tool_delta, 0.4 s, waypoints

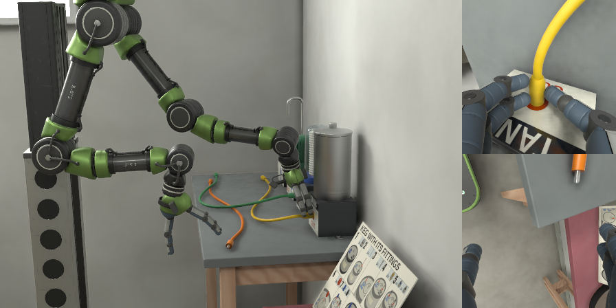R -117 599 1676, 41 91 2, 91 -41 -3, 126, tips 0 -75 146, 12 74 147, -12 74 147. L 225 598 1912, 28 88 -38, -2 40 91, 15, tips 0 14 145, 12 -19 147, -12 -16 147. Base. Camera 1519, 0 21 98, 100 2 0

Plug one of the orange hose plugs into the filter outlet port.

R500501501500500500500i500500500m500500500 L509487479500500500516t500509500i500496500m500492500 B500500500
